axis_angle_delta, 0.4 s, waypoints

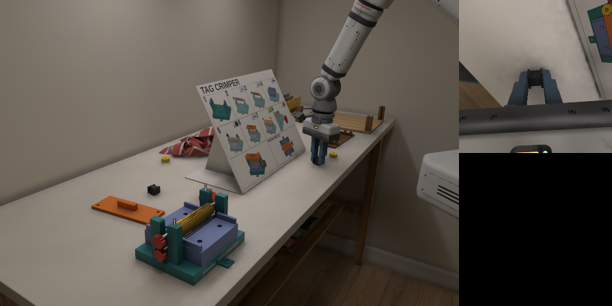R 517 216 19, 0 0 -100, 98 22 0, 21. Base. Camera -431 866 437, 88 -33 -34, -34 -94 2

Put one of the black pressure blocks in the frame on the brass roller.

position: -0.1 0.0 12.7; rotation: -0.56 0.75 0.34 0.1; gripper: 0.0
